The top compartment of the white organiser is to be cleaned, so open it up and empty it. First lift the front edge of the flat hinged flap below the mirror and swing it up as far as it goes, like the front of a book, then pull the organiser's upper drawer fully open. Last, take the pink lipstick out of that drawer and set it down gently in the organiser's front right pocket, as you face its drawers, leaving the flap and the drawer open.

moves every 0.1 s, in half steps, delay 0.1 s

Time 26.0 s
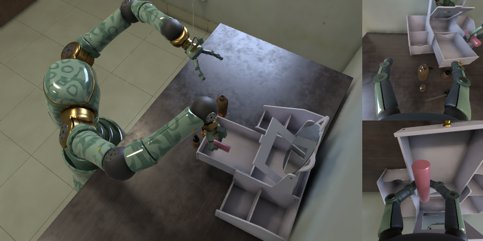C561 R513685326524596487548500588012t500489596i500512596e447661306 L513671391571543444438500422083t500549596i500451596e442669461

R489518409
R504536417497500497500
R518546426
R532550440499500496500
R540548455499500496500
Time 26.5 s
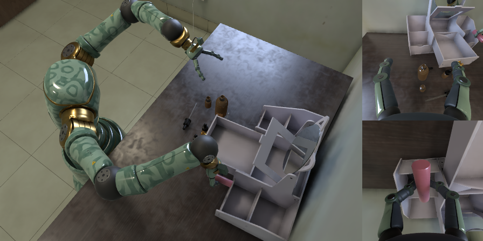C561 R518696302527595486548500588012t500489596i500512596e444668298 L513671391571543444438500422083t500549596i500451596e442669461

R538536470
R530522483499500499500
R516510493
hold
hold
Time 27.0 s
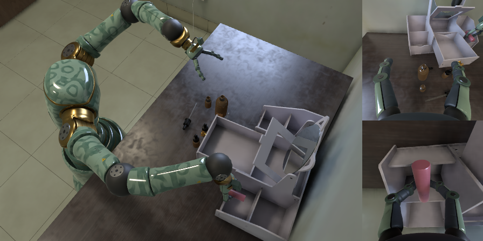C561 R524701298527595485548500588012t500489596i500512596e449670301 L513671391571543444438500422083t500549596i500451596e442669461

R497496503
hold
R500500500
R517508492
R532516484
